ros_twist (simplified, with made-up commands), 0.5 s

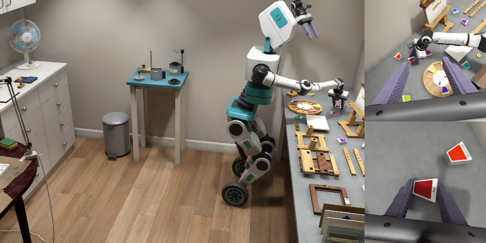R 596 200 785, 17 52 -84, 95 -32 0, 47. L 341 204 1273, 56 -32 -76, -50 -87 0, 70. Base. Camera 303 -2630 1958, -27 85 -45, 95 31 1

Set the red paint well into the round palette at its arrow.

right_twist: {linear: {x: -0.049, y: -0.031, z: 0.072}, angular: {x: -0.01, y: -0.02, z: -0.30}}
right_gripper: {position: 0.037}
left_twist: {linear: {x: 0.000, y: 0.000, z: 0.000}, angular: {x: 0.00, y: 0.00, z: 0.00}}
left_gripper: {position: 0.070}
cmd_vel: {linear: {x: 0.000, y: 0.000}, angular: {z: 0.000}}
